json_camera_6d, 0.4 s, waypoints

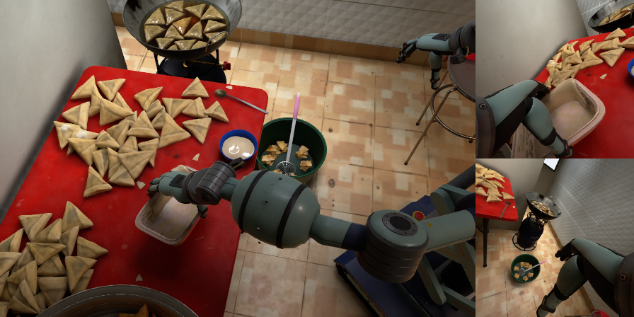R 469 -227 1115, 1 55 83, -56 -69 46, 96, tips 15 -12 123, 21 106 124, 4 106 125, -13 107 122. L -128 100 978, -4 58 81, 84 46 -29, 96, tips 18 9 123, 20 -115 118, 4 -110 124, -12 -112 119. Camera 988, 0 -55 -83
{"right": {"position": [0.469, -0.227, 1.115], "rotation": [-0.829, 0.469, -0.304, -0.559, -0.691, 0.459], "gripper": 0.096, "thumb": [0.015, -0.012, 0.123], "index": [0.021, 0.106, 0.124], "middle": [0.004, 0.106, 0.125], "ring": [-0.013, 0.107, 0.122]}, "left": {"position": [-0.128, 0.100, 0.978], "rotation": [0.541, -0.670, 0.508, 0.840, 0.460, -0.288], "gripper": 0.096, "thumb": [0.018, 0.009, 0.123], "index": [0.020, -0.115, 0.118], "middle": [0.004, -0.110, 0.124], "ring": [-0.012, -0.112, 0.119]}}

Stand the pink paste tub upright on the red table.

{"right": {"position": [0.469, -0.227, 1.115], "rotation": [-0.829, 0.469, -0.304, -0.559, -0.690, 0.460], "gripper": 0.096, "thumb": [0.015, -0.012, 0.123], "index": [0.021, 0.106, 0.124], "middle": [0.004, 0.106, 0.125], "ring": [-0.013, 0.107, 0.122]}, "left": {"position": [-0.137, 0.147, 0.974], "rotation": [0.317, -0.796, 0.515, 0.946, 0.306, -0.109], "gripper": 0.092, "thumb": [0.016, -0.017, 0.126], "index": [0.020, -0.102, 0.122], "middle": [0.004, -0.097, 0.126], "ring": [-0.012, -0.106, 0.121]}}
